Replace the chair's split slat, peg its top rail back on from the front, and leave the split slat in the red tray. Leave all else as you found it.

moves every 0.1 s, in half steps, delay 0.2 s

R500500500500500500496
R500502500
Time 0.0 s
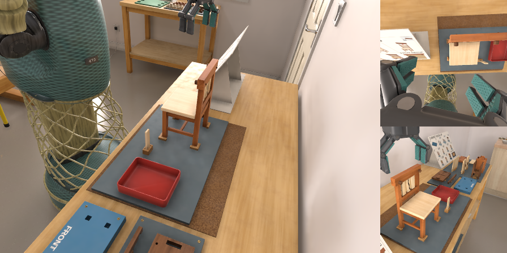C538 R512563464500600500438499422112e400472437

R499506498499498498485
R497512495499494496500
R496520491497490497479
R494528487497486495500
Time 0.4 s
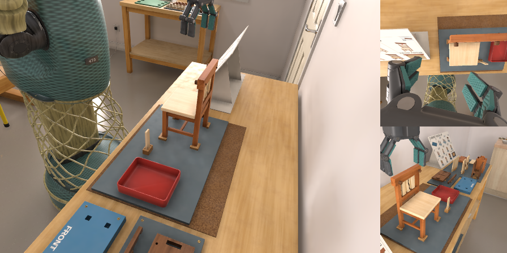C538 R512564463501600499439500420096e399472437

R493536483496484493472
R493540481496482491500
R492544479495480489474
R492544479495480489500e490508472
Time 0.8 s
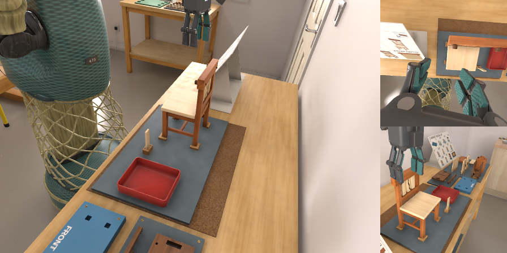C538 R511572460506600497449500414058e398473433

R493542481496482491484
R493536483496484493500
R494528487497486495494
R496520493497490495500
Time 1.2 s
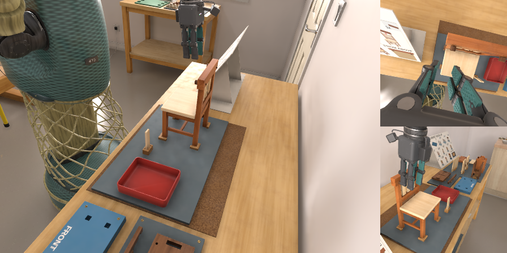C538 R509581455514599495462500408030e396474428

R498514494499494496500
hold
R499502498
R500500500
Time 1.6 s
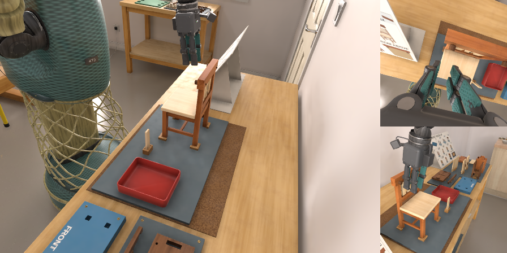C538 R509584454516599495467500406026e395475426

hold
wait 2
R506502498
R512506497499500498500
R521508492
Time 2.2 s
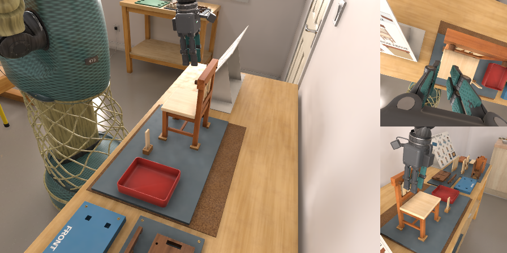C538 R509584454516598494467500406026e396475426

R527506491
R527502491
R527500491
R521500492
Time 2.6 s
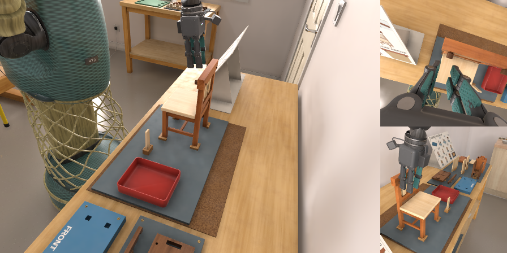C538 R514586452517598494467500406026e400477426

R515500496e510506497
R508500498e505504497
Re502500499
hold
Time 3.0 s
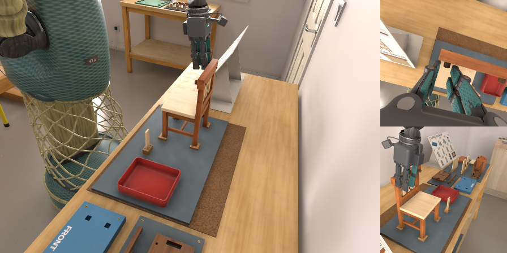C538 R518586450517598494467500406026e402478426

hold
R500500500500500500485
hold
hold
hold
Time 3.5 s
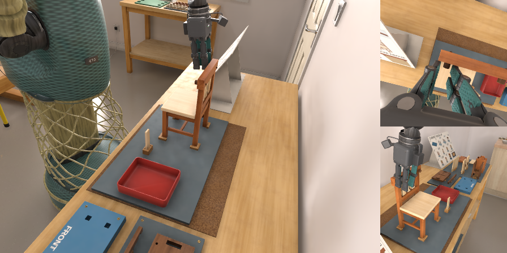C538 R518586450517598494467500406013e402478426

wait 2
R497498503
R493498504501500504500
R489498505
R485498506
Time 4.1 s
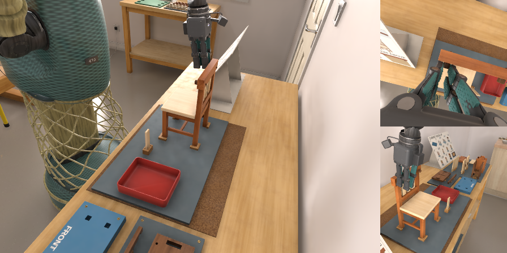C538 R517585451516599495467500406013e402478426

R481498507e487494499
R479498508e485494498
R479500508e484494500
R477500508e484492502
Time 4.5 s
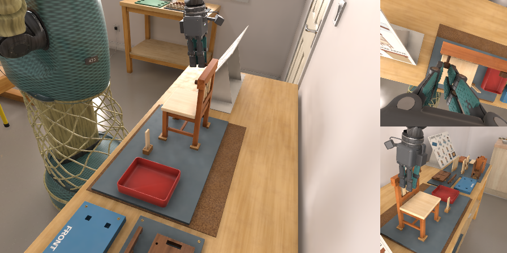C538 R513585452515599495467500406013e400477426

R475500509e484492500
R477504506e487494499
R482516503501500504500e497500497
R489528497502500506500e510508491
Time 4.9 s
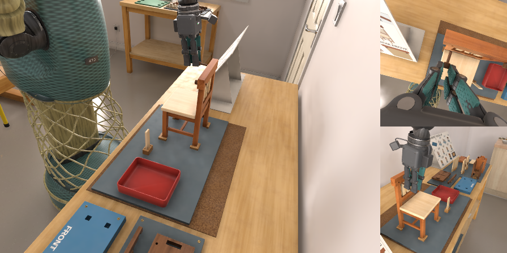C538 R508586454516599495467500406013e396475426

R494544491503500510500e525520483
R496560485503500512500e535528476
R497570480506500513500
R497574480506500515500
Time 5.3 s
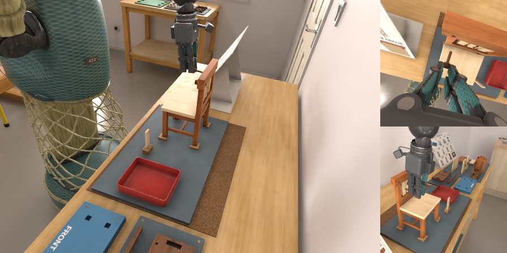C538 R506595452509600496467500406013e401479423

R496564486503500512500
R498550492502500508500
R497532497
R499520498
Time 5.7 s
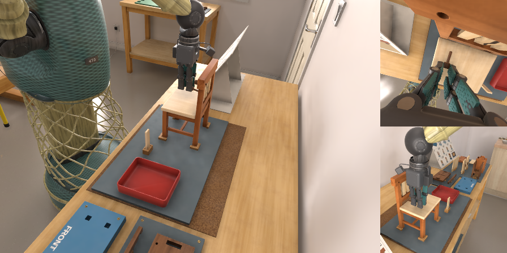C538 R505609449500600500467500406013e409485419

R500510500
hold
R500500500
hold
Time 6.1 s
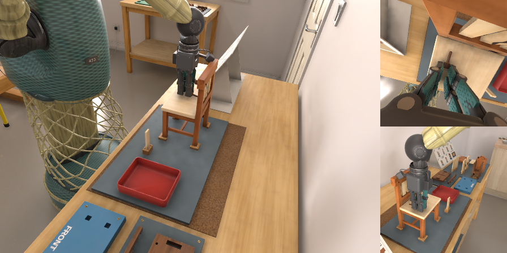C538 R505611448500600500467500406013e410486419

hold
hold
R500500500500500500513
hold
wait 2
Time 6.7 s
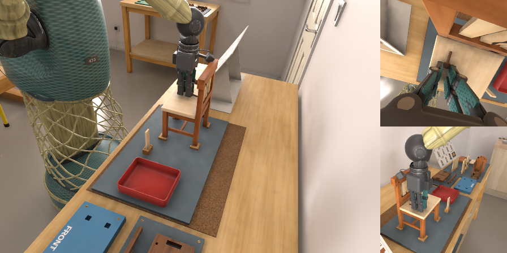C538 R505612448500600500467500406026e410486419

hold
hold
R501490502e497502495
R500478500
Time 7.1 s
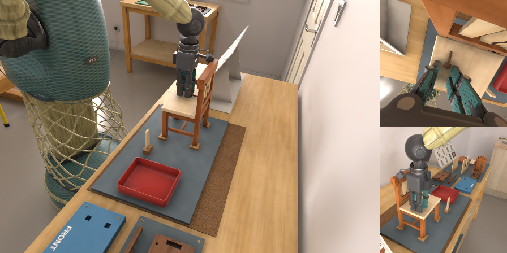C538 R505612448500600500467500406026e410486419

R499464498
R499452496
R496450486499500498500
R493452475499500496500
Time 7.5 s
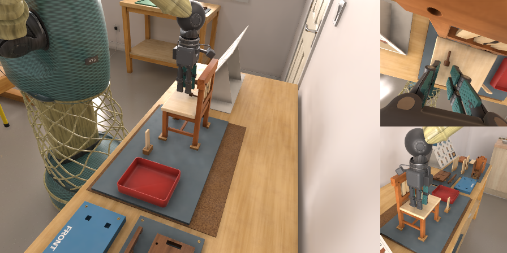C538 R505604448500600500467500406026e407485418

R489458457496502493500e454486481
R487460441496500491500e446488475
R486460431497500488500e441488474
R485458429496500486500e438488475
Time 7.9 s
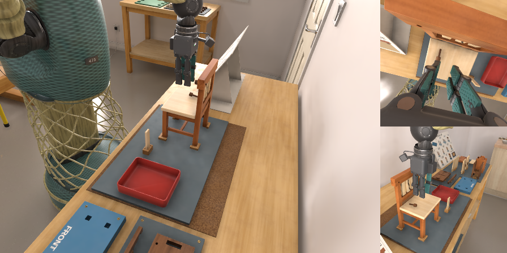C538 R503595439506600498467500406026e397481415

R486462440495500489500e446492477
R489470451496500491500
R495480466
R497488480497500497500
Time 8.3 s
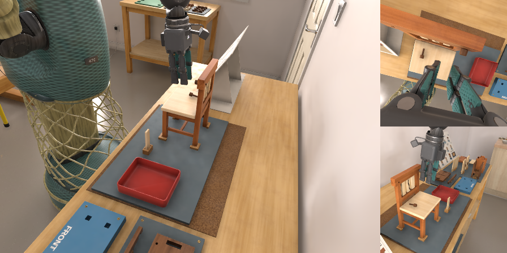C538 R500587426514599495467500406026e385480409

R498494492
R499498498
hold
hold
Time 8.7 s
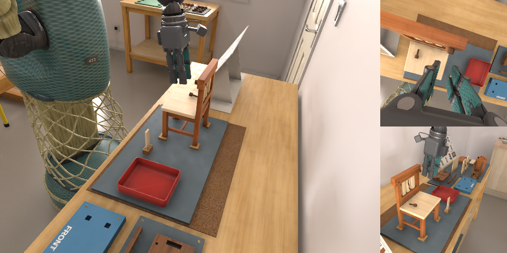C538 R500585423516599494467500406026e382479409

hold
hold
R508500498
R515502496499500498500
R525502493499500496500
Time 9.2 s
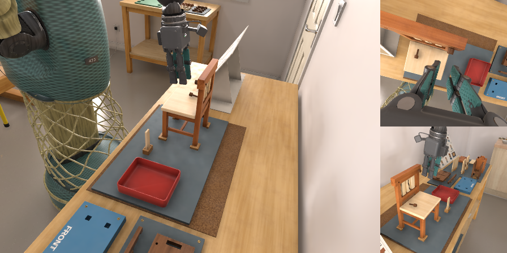C538 R500585423516599494467500406026e383479409

R528500490
R525500491
R517500493
R510500497
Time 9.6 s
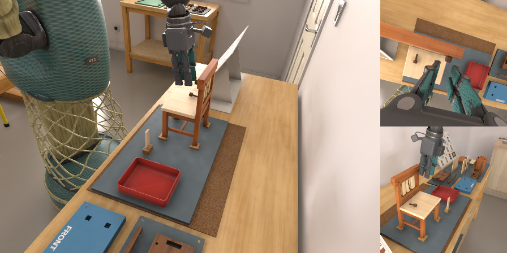C538 R505586421517598494467500406026e387481409

hold
hold
R498500501500500500485
hold
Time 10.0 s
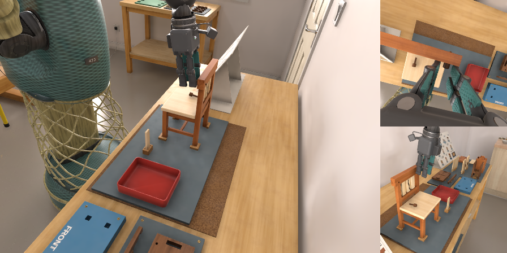C538 R507586420517598494467500406026e388481409

hold
hold
hold
hold
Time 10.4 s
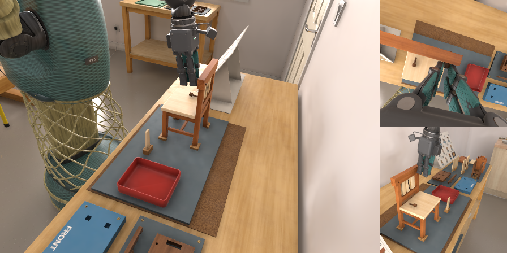C538 R507586420517598494467500406013e388481409

R499498502501500502500
R495496503503500503500
R491498504
R485498504
R481498507e485496498
R479500508e483496498
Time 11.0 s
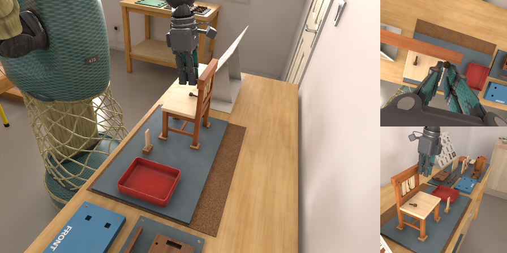C538 R505586421516599495467501406013e386481408

R479500508e484494500
R478500510e484492500
R476500511e484492502
R478504510e486496502
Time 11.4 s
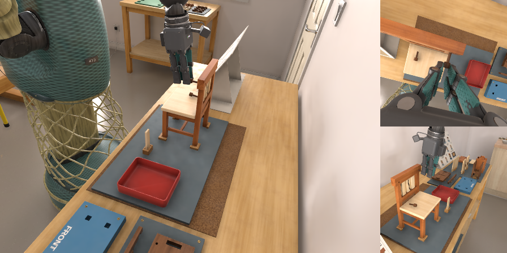C538 R501585422516599495467501406013e383479408

R484514510501500504500e498502501
R492526510502500506500e516506498
R501546512503500510500e536514497
R506560515504500514500e550522495
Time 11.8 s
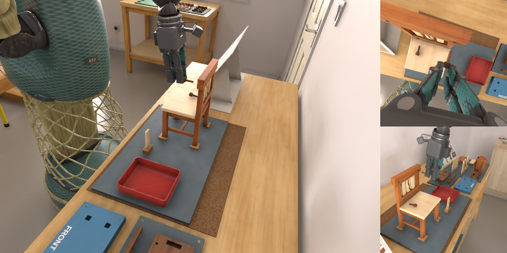C538 R497588424515599495467500406013e382479408

R508570516506500515500e561530494
R509572518506500513500e562530494
R508564514503500512500e552528494
R504550509502500508500
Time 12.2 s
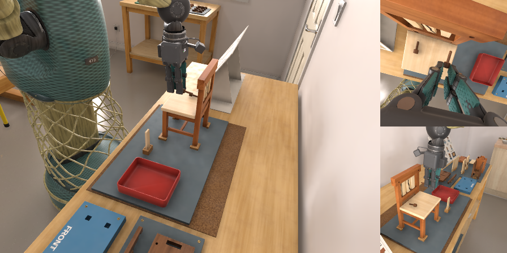C538 R498601428505600499467500406013e394485407

R502534506
R499520502
R500510500
R500504500
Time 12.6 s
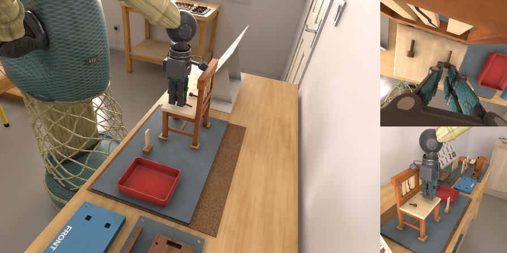C538 R499611429500600500466500406013e400488407

hold
hold
R500500500500500500513
hold
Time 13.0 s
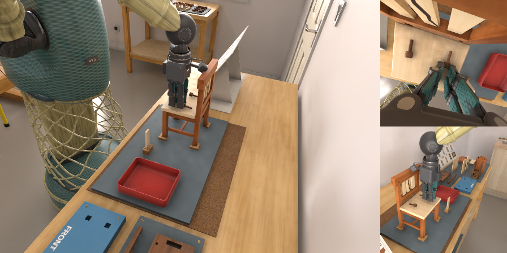C538 R499612429500600500466500406013e400488407

hold
hold
hold
hold
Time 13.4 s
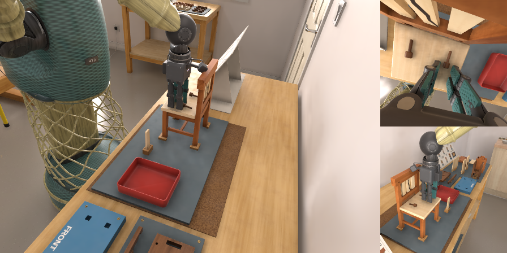C538 R499612429500600500466500406026e400488407

R500488500
R501476502
R501462502500498500500
R501452504500494500500
R503452505500488500500e481494492
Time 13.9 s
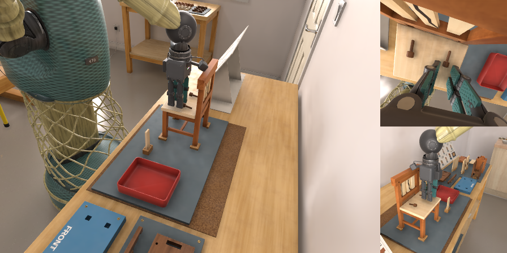C538 R499608429500600500467500406026e398487407

R506458507500482500504
R508464506500476500500
R509466510500470500500
R509468512500466500500
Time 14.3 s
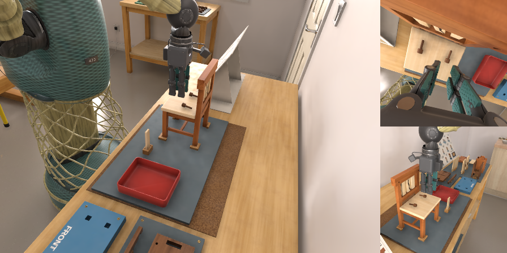C538 R500599430501600500477500403029e395486406

R511470511500464500500
R513470511500464500500e502514483
R511472511500464500500e504516482
R510472514500462500500e503514487
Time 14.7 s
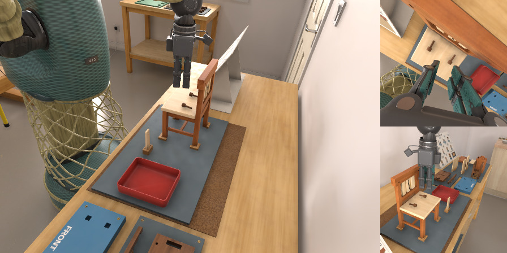C538 R502592433501600500503500400030e395488403

R510470514500462500504e503510489
R510470514500464500500e506510490
R511472511500464500500e506510490
R511474511500464500500e508512490
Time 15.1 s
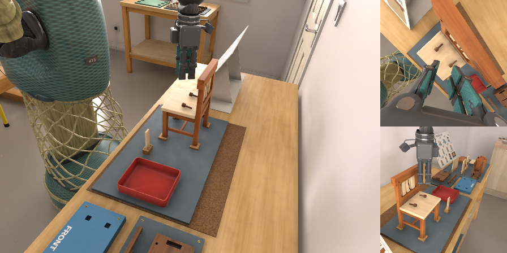C538 R504585435500600500531500405034e395490400

R511472511500464500500e508512492
R513470511500464500500e508512492
R515472509500464500500
R518478504500462500500
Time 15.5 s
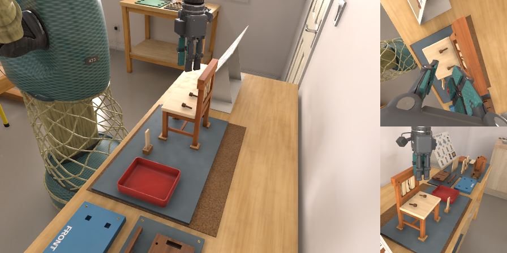C538 R507579438500600500555500417034e397493399

R521482501500462500500
R525486493500464500500
R532492487499464498500
R534498481499466498500e527530487
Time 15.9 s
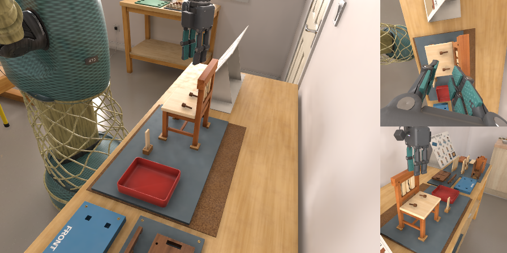C538 R511574438500600500576500435034e400496397

R536502478500468500500e529532486
R532504479500472500500e527528491
R527504485500478500500e521520494
R516500492499484498500e514512496
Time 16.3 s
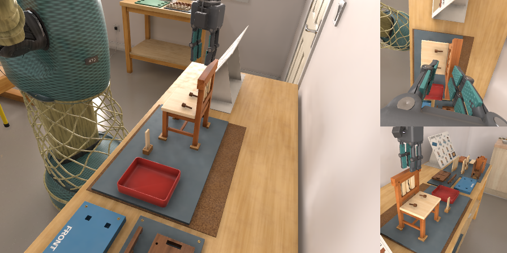C538 R518574434500600501590500457034e406502394

R511500495499490498500e508508498
hold
hold
hold
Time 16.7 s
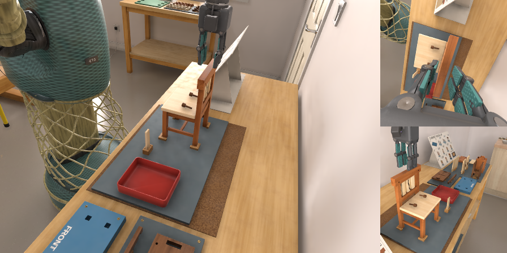C538 R522574432500600501594500467034e408505394

hold
hold
R500508500498500501500
R499518502
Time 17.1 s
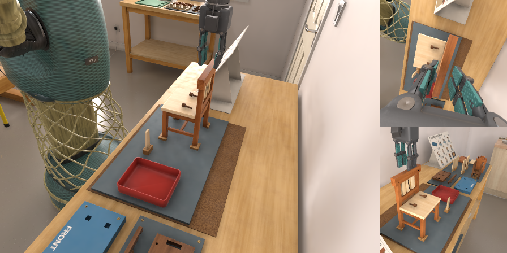C538 R522574432500600501594500466034e408504394

R499528504
R499534502501500502500
R500528500
R500520500
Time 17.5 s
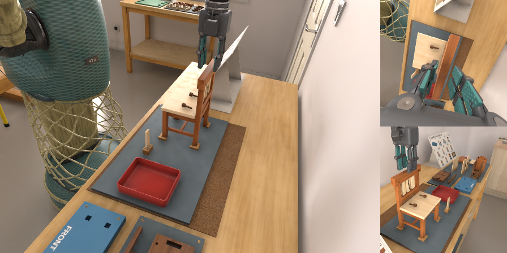C538 R521579432500600500594500467034e409505394

R498510501
hold
R500500500
R501500502500500500477
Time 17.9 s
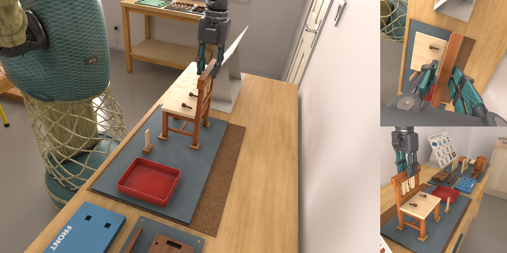C538 R521583432499600500594501466034e409506393

hold
hold
R500500500
hold
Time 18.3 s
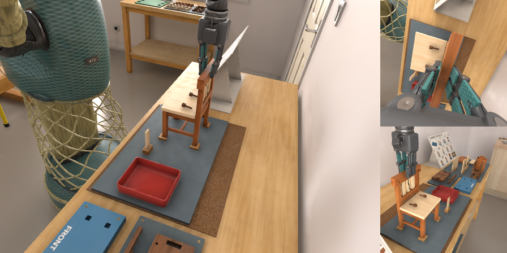C538 R521583432499600500594500467020e409506393

hold
R498490501
R498482501e498498499
R500474500e498498499
R501474502
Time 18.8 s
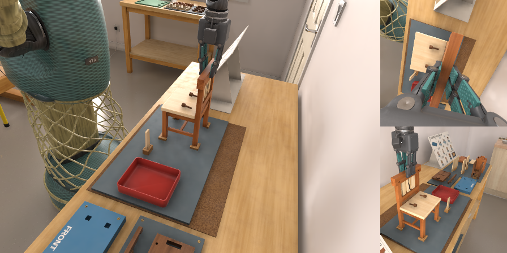C538 R521581432500600500594500467020e409506393

R501470502
R499470502
R496470501
R490476503
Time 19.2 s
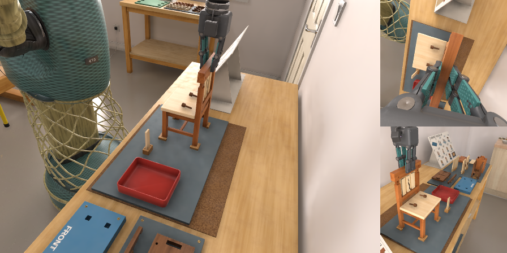C538 R521576432499600500594501466020e408504394

R475486509
R458496515
R444504521e459488484
R434508524e454490481
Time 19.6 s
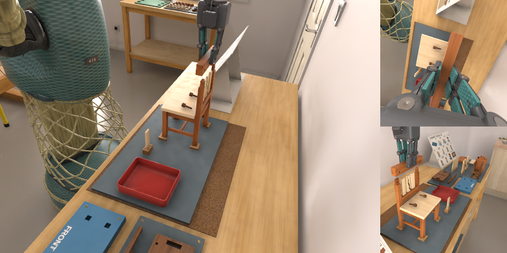C538 R518572434500600500594500466020e404501394

R436520523e458494482
R445530519e467498484
R460548515e481506484
R472564510e496512485
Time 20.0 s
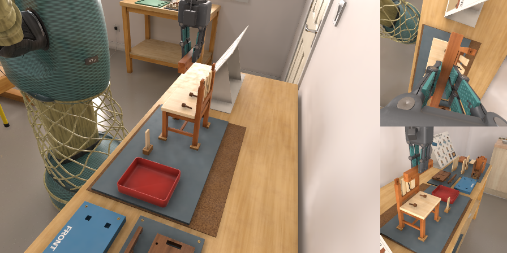C538 R504575439500600500594500466020e395500390

R483582507e510520485
R493592504e519526485
R499588502e522528488
R500574500e520524491
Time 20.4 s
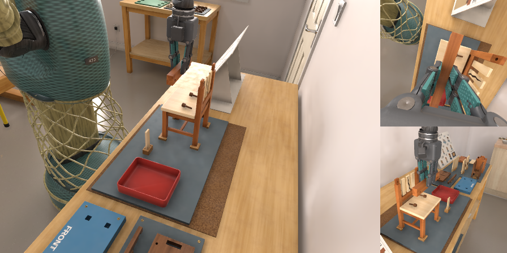C538 R499590440499600500594501466020e396504387

R500554500e517518493
R500540500e511514495
R501528502e508510498
R500520500e506508498
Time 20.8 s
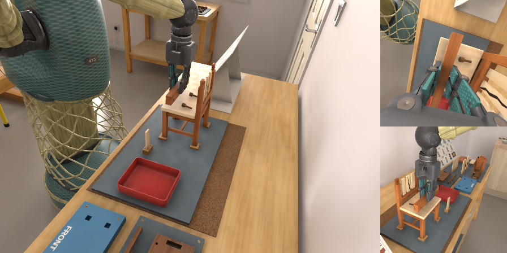C538 R499605440499600500594501466020e400508386

Re503504497
R500502500
hold
hold
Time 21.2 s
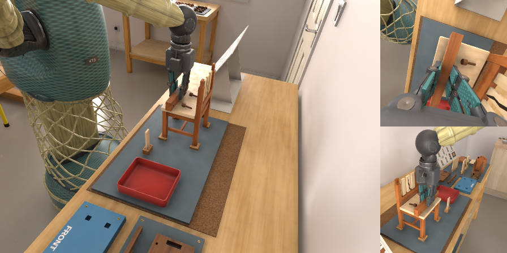C538 R499609440499600500594501467020e401509385

R500500500500500500514
hold
hold
hold
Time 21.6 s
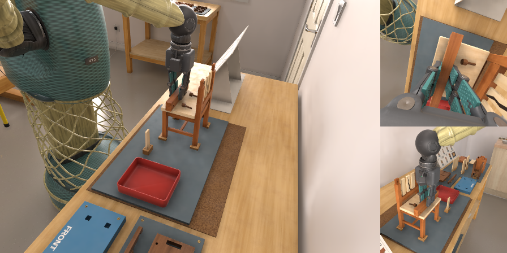C538 R499609440499600500594501467032e401509385

hold
hold
R501490502
R501478502
R500464500
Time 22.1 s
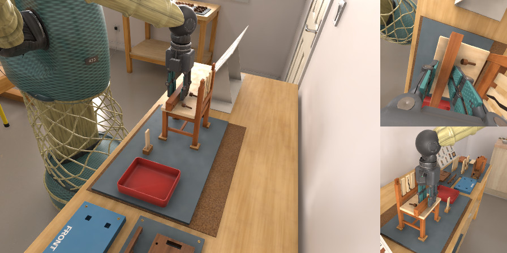C538 R499608440499600500594501466034e401509385

R500456500498500501500
R502458499492500502500
R504464499486500504495e507476525
R508464498483500507500
